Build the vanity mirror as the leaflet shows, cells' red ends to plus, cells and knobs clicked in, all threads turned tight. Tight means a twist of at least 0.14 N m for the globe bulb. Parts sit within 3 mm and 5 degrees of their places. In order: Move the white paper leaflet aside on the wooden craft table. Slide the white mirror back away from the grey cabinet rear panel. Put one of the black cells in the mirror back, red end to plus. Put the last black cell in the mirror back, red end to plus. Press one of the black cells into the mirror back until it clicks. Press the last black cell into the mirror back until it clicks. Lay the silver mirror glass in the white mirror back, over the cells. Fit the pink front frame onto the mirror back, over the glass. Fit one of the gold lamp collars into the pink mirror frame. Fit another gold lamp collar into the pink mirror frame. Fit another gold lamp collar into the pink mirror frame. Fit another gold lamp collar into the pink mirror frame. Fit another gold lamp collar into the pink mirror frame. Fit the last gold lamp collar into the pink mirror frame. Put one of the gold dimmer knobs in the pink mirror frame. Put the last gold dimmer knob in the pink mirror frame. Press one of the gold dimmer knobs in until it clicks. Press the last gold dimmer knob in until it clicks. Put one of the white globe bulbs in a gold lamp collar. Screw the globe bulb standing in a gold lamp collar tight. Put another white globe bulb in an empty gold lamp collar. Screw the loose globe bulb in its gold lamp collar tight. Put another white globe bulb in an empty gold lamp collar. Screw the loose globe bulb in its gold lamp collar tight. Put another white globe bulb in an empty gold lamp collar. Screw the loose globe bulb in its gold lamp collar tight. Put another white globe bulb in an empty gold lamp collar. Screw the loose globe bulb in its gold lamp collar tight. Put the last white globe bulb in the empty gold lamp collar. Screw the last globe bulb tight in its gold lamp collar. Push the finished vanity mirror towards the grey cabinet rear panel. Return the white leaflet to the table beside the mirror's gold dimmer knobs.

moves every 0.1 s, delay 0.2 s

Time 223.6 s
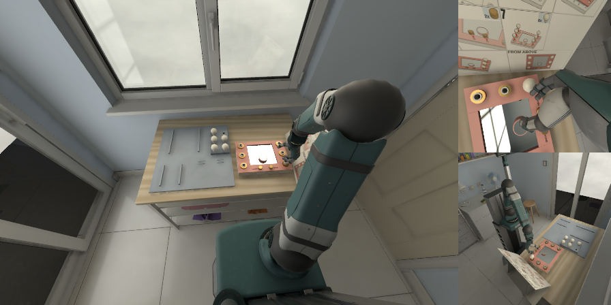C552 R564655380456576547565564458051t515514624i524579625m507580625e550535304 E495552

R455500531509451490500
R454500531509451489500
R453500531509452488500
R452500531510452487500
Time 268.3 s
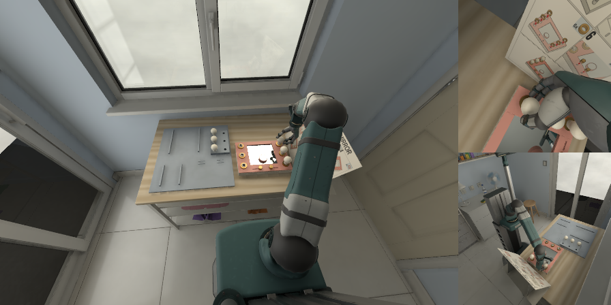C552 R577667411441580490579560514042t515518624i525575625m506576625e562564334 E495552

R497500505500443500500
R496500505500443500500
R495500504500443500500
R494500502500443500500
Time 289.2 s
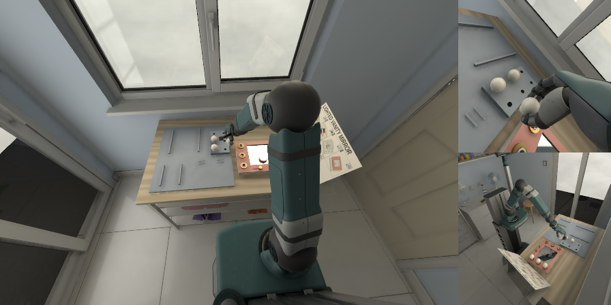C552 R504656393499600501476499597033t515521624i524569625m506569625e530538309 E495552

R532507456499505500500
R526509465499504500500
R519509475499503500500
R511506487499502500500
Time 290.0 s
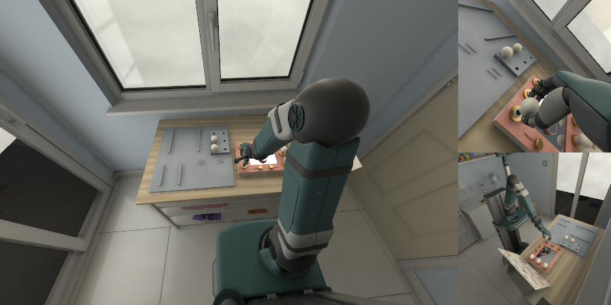C552 R520661371499600500485500599033t515521624i524569625m506569625e535533299 E495552

R500499500
R500502500
R500506499
R500508499
R500506499
R500504499
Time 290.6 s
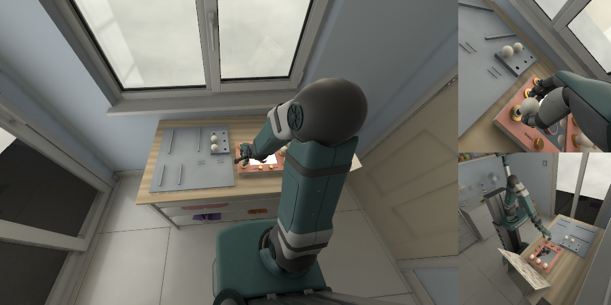C552 R520663371499600500485500599033t515521624i524569625m506569625e535533300 E495552

R501504500
R500504500
R500504501
R500504500
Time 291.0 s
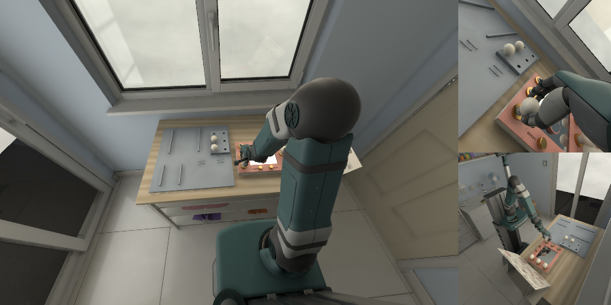C552 R520665371500600500485500599033t515521624i524569625m506569625e535534302 E495552

hold
R500501500
Rt502514497i498490498m501493498
hold
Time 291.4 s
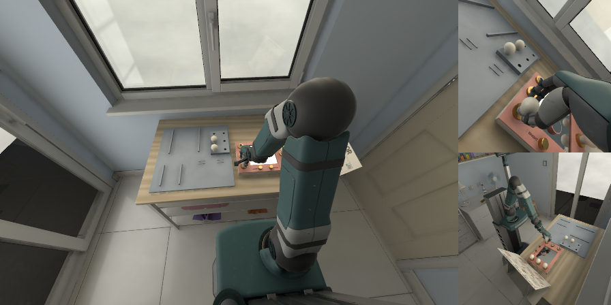C552 R520665371500600500485500599033t515522624i525570626m506570625e535535303 E495552

Rt501507499i499495499m500496499
Rt499500500i501500500m499500500
Rt500498500i500502500m499502500
R500501500t500496500i500504500m500504500
Rt500494500i499508500m500507500
Ri499506499
Rt500498500m500503499
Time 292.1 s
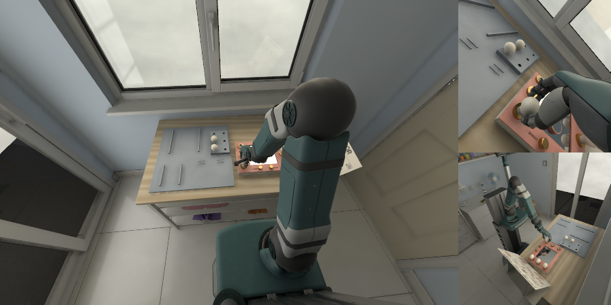C552 R520666371500600500485500599039t515519624i525573626m506573626e534535303 E495552

Ri500500499
R499500501496494496500
R498500502489485489500
R497501503482477484500
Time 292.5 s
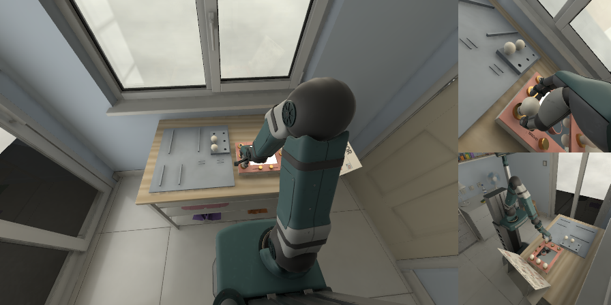C552 R520666371500600499484501599047t515516624i524578625m506578625e534535303 E495552

R496501503479472483500
R496501503478469485500
R496501502477467487500
R497501501478470490500
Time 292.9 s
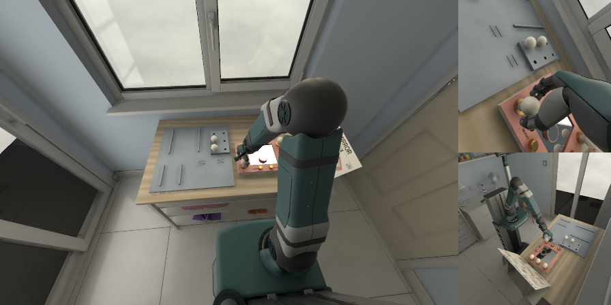C552 R519666371526594479454531583047t515516624i524577625m506578625e532538309 E495552

R497501501481474493500
R498501500487475496500t501503500m500499500
R498501498494473498500t501509499i499497500m500497500
R499500496498465499500t501504500i500499500m500499500
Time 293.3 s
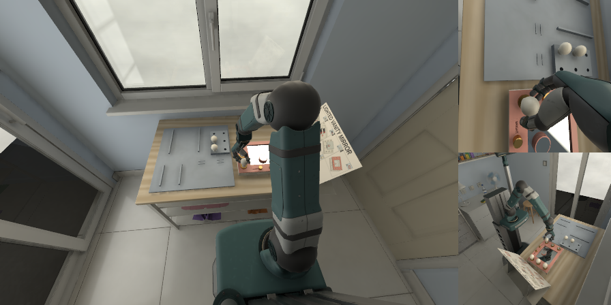C552 R519666371550581470433558545047t515516624i524577625m506578625e528544317 E495552

R499500494500453500500t500498500
R500500494500445500500
R501499493500442500500
R502500494500441500500
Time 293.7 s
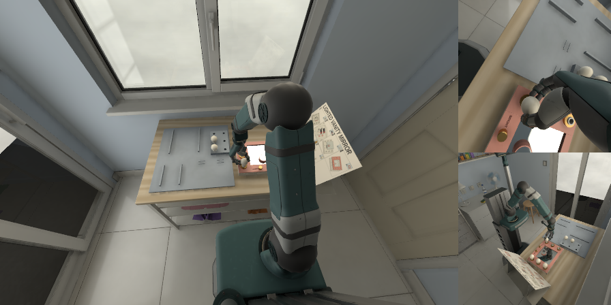C552 R519666371560580501420560499042t515519624i524576625m506576625e527543315 E495552

R504500495500440500500
R505500495500440500500
R506499497500440500500
R505500498500447500500t500505500i500496500m501496500
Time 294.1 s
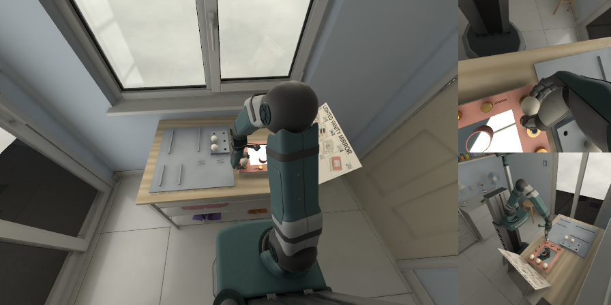C552 R519666370538580547449560438044t515517624i524576625m506576625e528539310 E495552

R504500499500459500500
R503500500499474500500i500496500m500496500
R501500500499489500500t500504500i500496500m500496500
R500500500500497500500t500498500m500501500
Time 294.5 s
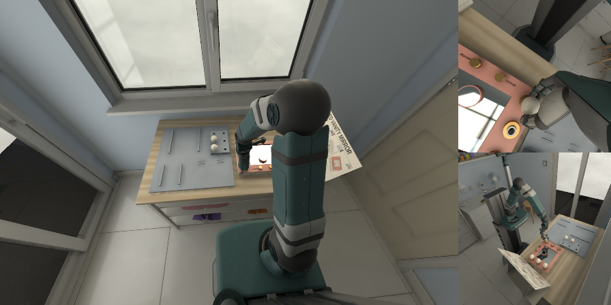C552 R520666370500580560501560420037t515521624i524573625m507573625e530538308 E495552

Rt500502500i499500500m500499500
Rt500510498i499497499m500496499
R499500501500507500500t501513497i499495499m500494498
R498500500500518500500t501509498i500496499m500496499
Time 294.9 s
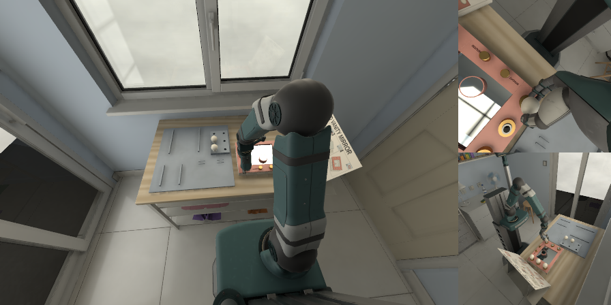C552 R520666370496580560505560420036t515521624i524572625m507572625e530538308 E495552

R496500500500532500500t501510498i499495499m500495498
R495500502500546500500t501511498m499494498
R495500503500554500500t501513497i499493499m499493498
R495500504501557500500
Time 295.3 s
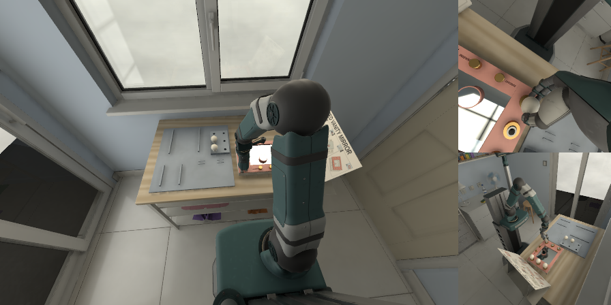C552 R519666370522580555471560425033t515523624i524571625m506572625e528539310 E495552

R496500505501558500500t501514497m500492498
R497500506500558500500t502515497i499492499
R498500507500558500500
R500500507501558500500t502516496m500491498
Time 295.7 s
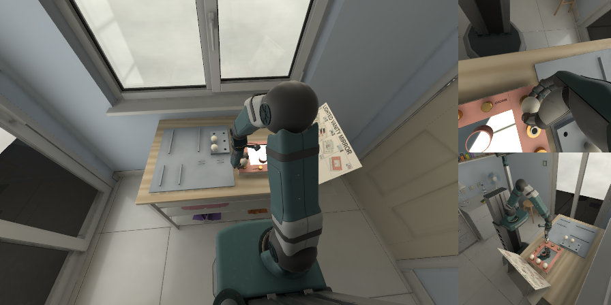C552 R519666370554580526428560464033t515523624i524571625m506572625e527542314 E495552

R501500506501558500500i499491498
R503500506500558500500
R504501506500558500500
R505501505500558500500
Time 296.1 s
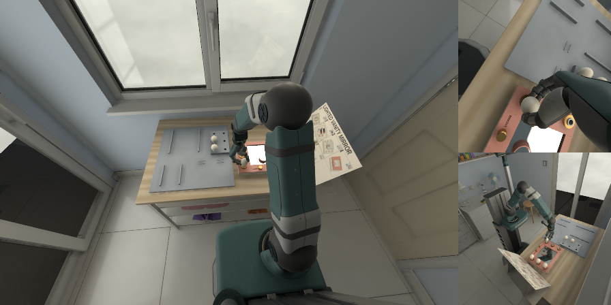C552 R519666371556580477426560530033t515523624i524571625m506572625e528544318 E495552

R506500503500558500500
R507500502500558500500
R507500501500557500500
R507500500500557500500
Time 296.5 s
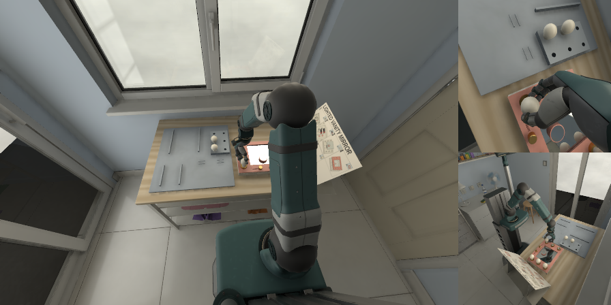C552 R520666371519580443475560576033t516523624i524570625m506571625e532545319 E495552

R507500498500558500500
R506500497500558500500
R505500496499558500500
R504500495499558500500
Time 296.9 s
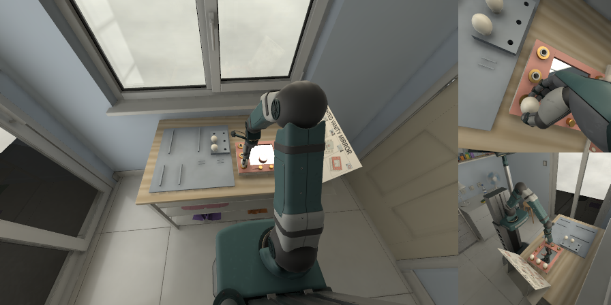C552 R520666371470580448540560570033t516523624i524570625m506571625e535542316 E495552

R502500494499557500500
R501500494500557500500
R500500494500558500500
R499500494499558500500
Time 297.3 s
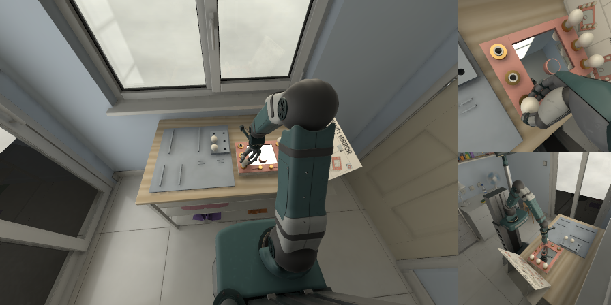C552 R521666371441580488578560517033t515523624i524570625m506571625e535539312 E495552

R497500494499558500500
R496500495500558500500
R496500496500551500500
R497500498500540500500
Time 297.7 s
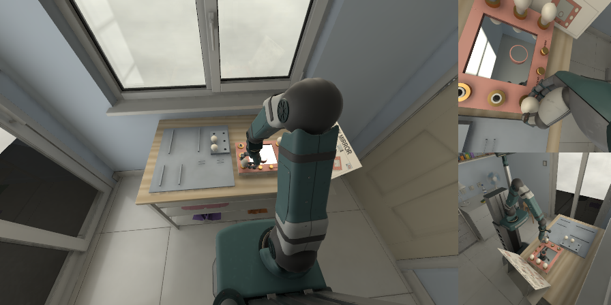C552 R520667370456580541558560445033t515523624i524570625m506571625e533537308 E495552

R498500499500519500500t501509498i499496499m500496499
R501500501500494500500t501500500i500501500m500499500
R503500503500471500500t500498500i500502500m500502500
R504500504500454500500t499496500i500504500m500505500
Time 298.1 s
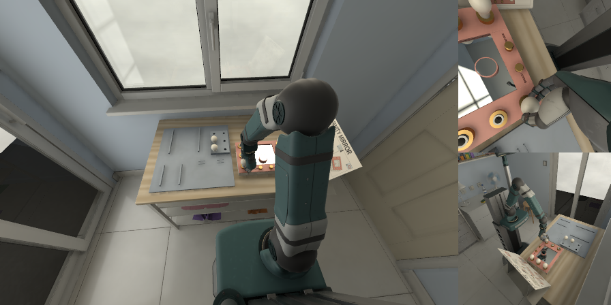C552 R520667370472580553538560429033t515523624i524571625m506571625e532537308 E495552

R504500505500445500500t499497500m500504500
R503500505501443500500
R502500506501442500500
R501500506500442500500t500499500
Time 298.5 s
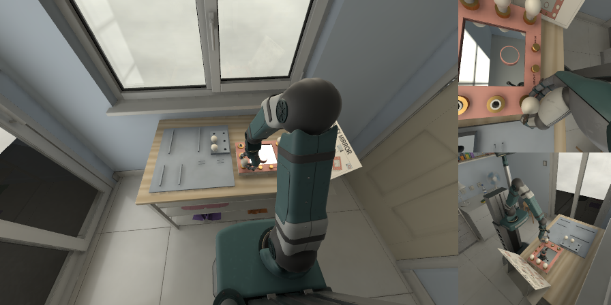C552 R520667370445580523573560468041t515519624i524575625m506575625e535538310 E495552

R499500506500442500500
R497500506500443500500
R496500505500442500500
R496500504500442500500
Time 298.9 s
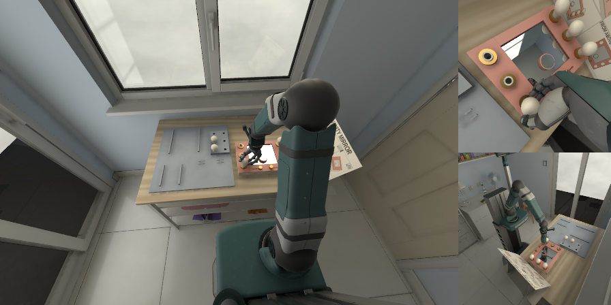C552 R520667371446580474572560534042t515518624i524575625m506576625e535541314 E495552

R495500503500442500500
R494500502500442500500
R494500501500442500500
R494500500500443500500
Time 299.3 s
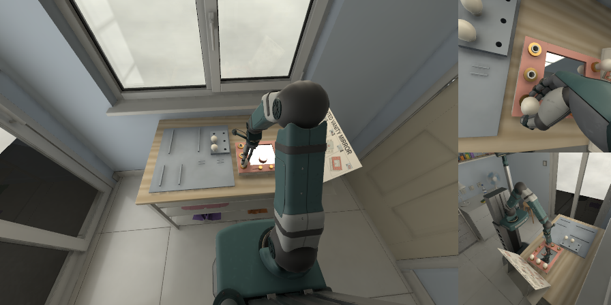C552 R520667372483580442522561576042t515518624i524575625m506576625e533544318 E495552

R494500498500442500500
R494500497500442500500
R495499496500443500500
R497499495500443500500
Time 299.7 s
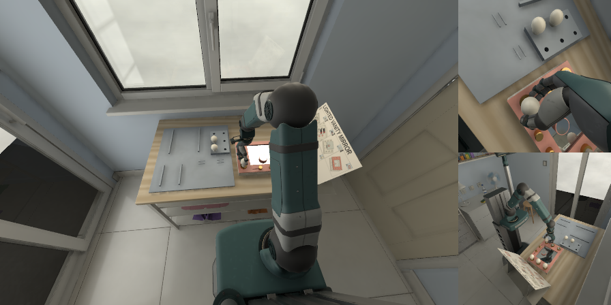C552 R519667371538580453450560562042t515518624i524575625m506576625e529545319 E495552

R498500494500442500500
R499500493500442500500
R500500494500442500500
R502500494500443500500
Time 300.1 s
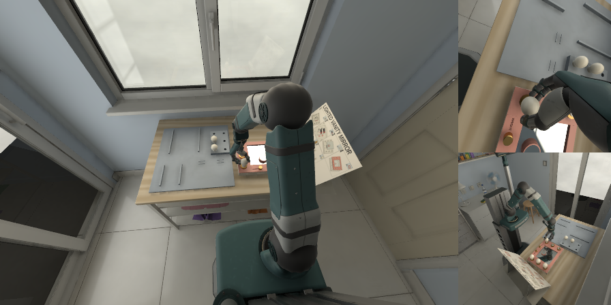C552 R519667371560580491421560512042t515518624i524575625m506576625e527543316 E495552

R503500494500442500500
R504500495500442500500
R505500496499443500500
R506500497499443500500
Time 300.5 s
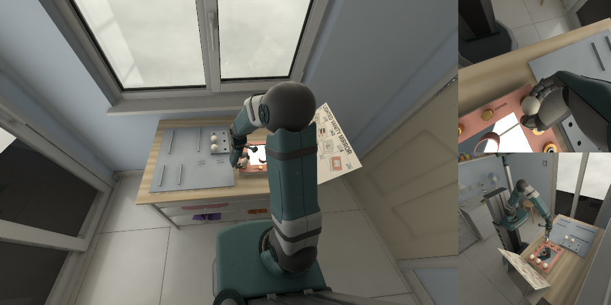C552 R519667370542580544444560443042t515518624i524575625m506576625e527540312 E495552

R505500498500448500500t500505500i500495500m500495500
R504499499500460500500
R502500499500475500500i500495500m500495500
R501500500500488500500t500499500i499500500m501500500
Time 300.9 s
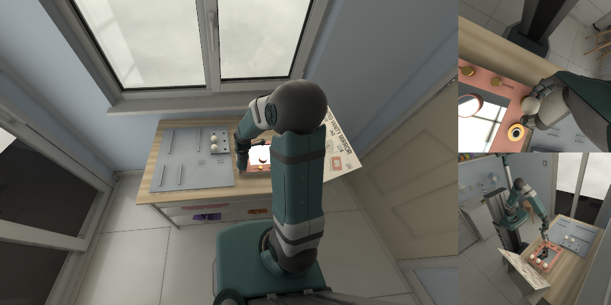C552 R520667370506580560492560421038t515520624i524573625m506573625e529538309 E495552

Rt500506499i499497499m500498499
Rt501514497i499494499m500495498
Rt501518495i499491498m500492497
R499500500500507500500t500511498i499494499m500495499
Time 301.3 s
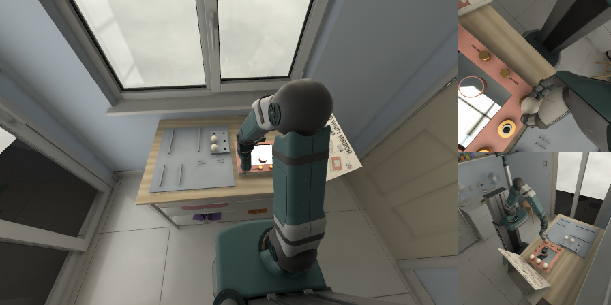C552 R520667370496580560505560420034t515522624i524571625m506572625e530538308 E495552

R498500500500518500500m500494499
R496500501500532500500t501512498i499494499
R495500502500546500500t501514497i499493499m500493498
R494500503501555500500
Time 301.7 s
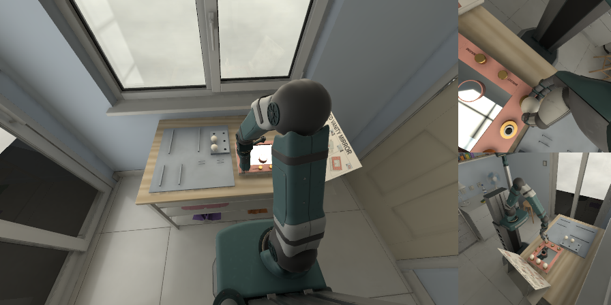C552 R519667370511580559485560421033t515523624i524571625m506572625e529538309 E495552

R495501505501558500500t501515496i499492498m500492497
R496501506500558500500t502516496
R497500506500558500500
R499500507501558500500
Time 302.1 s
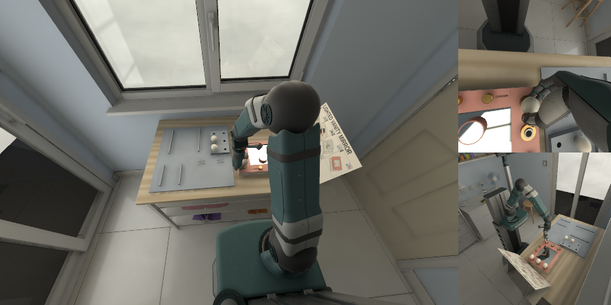C552 R519667370547580537437560450033t515523624i524570625m506572625e526541313 E495552

R500500507501558500500
R501500507501557500500
R503500506500558500500
R504500506500558500500
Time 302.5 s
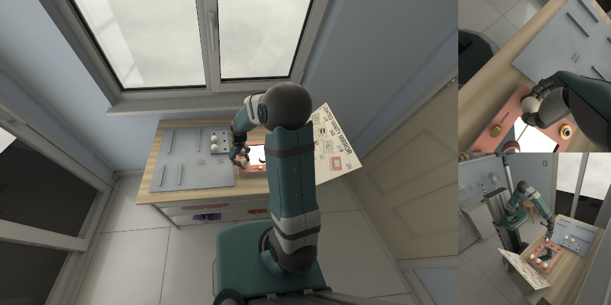C552 R519667371559580489422560514033t515523624i524571625m506572625e527544318 E495552

R505500505500558500500
R506500504501558500500
R507500502501558500500
R507500501500558500500
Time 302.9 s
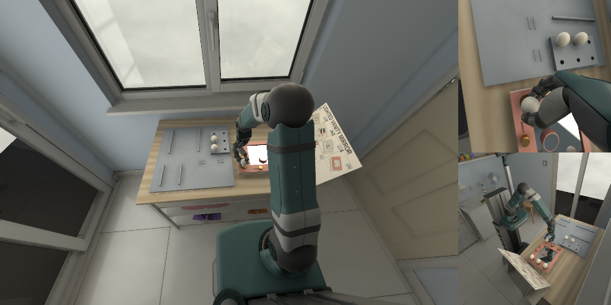C552 R519667371531580448459561568033t516523624i524571625m506572625e531545319 E495552

R507500500500557500500
R507500498500557500500
R506500497500558500500
R505500496499558500500
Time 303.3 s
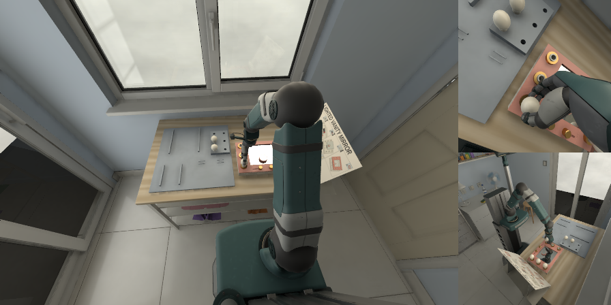C552 R520667371482580443524560576033t516523624i524571625m506571625e534543317 E495552

R505500495499558500500
R503500494499558500500
R501500494500557500500
R500500494500557500500
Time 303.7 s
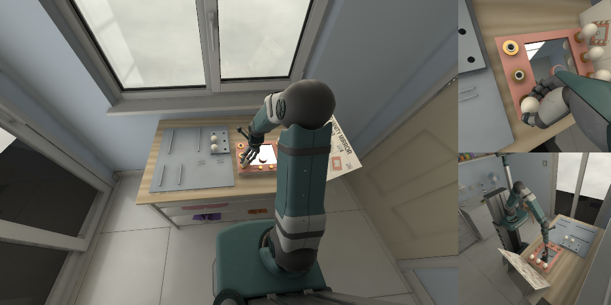C552 R521667371445580476573560532033t515523624i524570625m506571625e536540313 E495552

R499500494500558500500
R498500494499558500500
R496500495499558500500
R496500496500551500500
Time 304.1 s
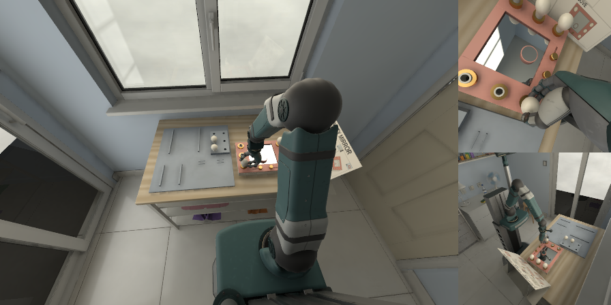C552 R520667370445580526573560467033t515523624i524571625m506572625e534538309 E495552

R497500497500540500500
R498500499t501508498i499496499m500496499
R501500501500495500500t501500500i500501500m500500501
R503500502500472500500t500498500i500502500m500502500
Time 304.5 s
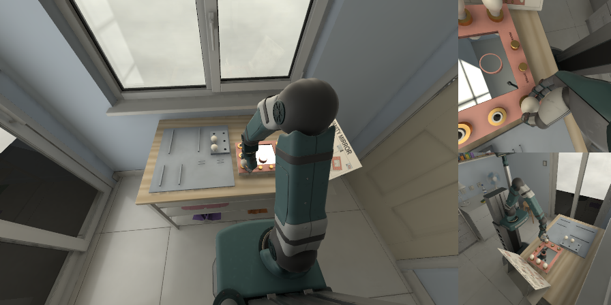C552 R520667370473580553537560429033t515523624i524571625m506571625e532538308 E495552

R504500503500456500500t500497500i500503500m500504500
R504500505500448500500
R503500506500445500500i500502500m500501500
R502500505500445500500t499498500
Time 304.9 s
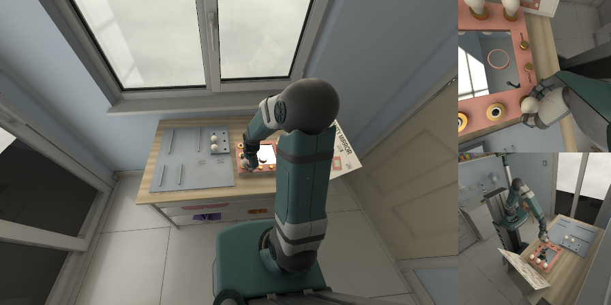C552 R520667370452580536564560452038t516520624i524573625m506574625e534538310 E495552

R501500505500445500500m500500501
R499500506501445500500i500501500m500501500
R498500506501445500500
R498500505500445500500
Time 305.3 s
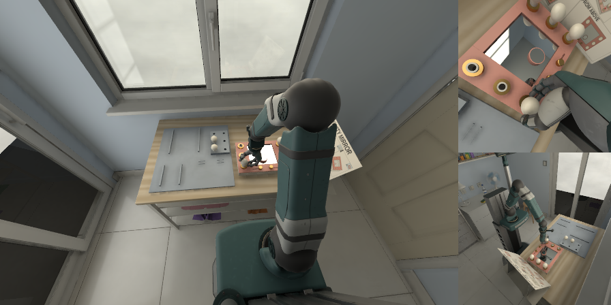C552 R521667371441580490579560513041t515519624i524575625m506575625e535540313 E495552

R497500504500445500500
R495500504500445500500
R494500503500445500500
R494500501500445500500
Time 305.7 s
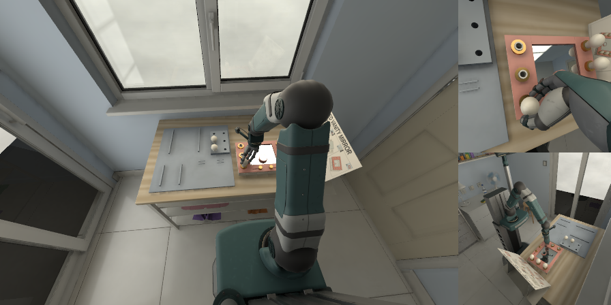C552 R520667371466580450545560566042t515518624i524576625m506576625e534543317 E495552

R494500500500445500500
R494500499500445500500
R494500498500445500500
R496499497500451500500t500505500i499496500m500496500
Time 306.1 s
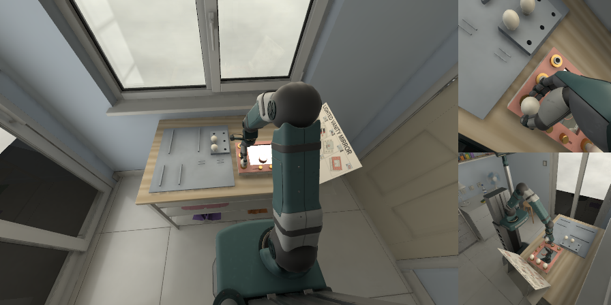C552 R520667372513580441483560578042t515518624i524576625m506576625e531545320 E495552

R497500497500462500500
R499500498500476500500i500496500m500496500
Rt500499500i500501500m500496500
R500500500500498500500t500502500i500499500m500499500
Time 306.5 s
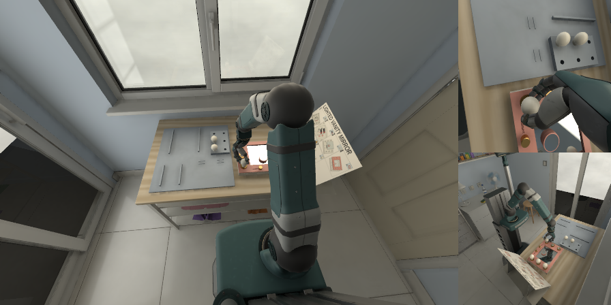C552 R519667371545580460440560552036t515522624i524573625m506573625e529545319 E495552

Rt500509498i499496499m500497499
Rt501514497i499494499m500495498
R501500501500506500500t501511498m500496499
R501500502500517500500t501511498m500495499
R503500502500531500500t501512497
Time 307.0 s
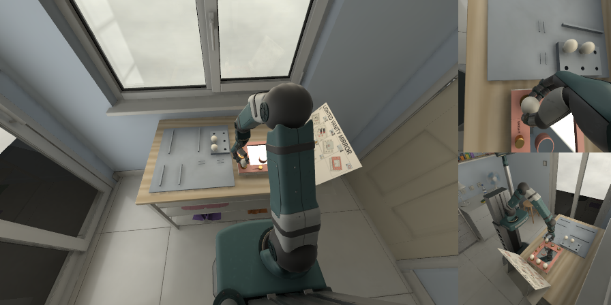C552 R519667371547580462438560550034t515523624i523572625m506572625e529545319 E495552

R504500503500544500500t501513497i500495499m500494498
R505500503500552500500t501515497i500493499m500493498
R506500502500554500500
R506500500500555500500
